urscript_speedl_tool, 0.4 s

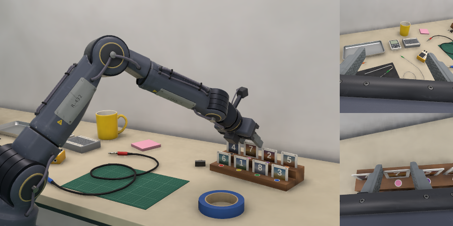R 221 443 1354, 51 65 57, 75 0 -67, 49. L -756 219 1480, 79 31 53, 55 2 -83, 110. Base. Camera 1334, -1 25 97, 100 3 0

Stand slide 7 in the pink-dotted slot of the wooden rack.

speedl(in_tool([-0.009, -0.001, 0.008, 0.00, 0.00, 0.00]), a=5) # right
rq_move(106) # right
speedl(in_tool([0.000, 0.000, 0.000, 0.00, 0.00, 0.00]), a=5) # left
rq_move(0) # left
set_base([0.000, 0.000, 0.000])
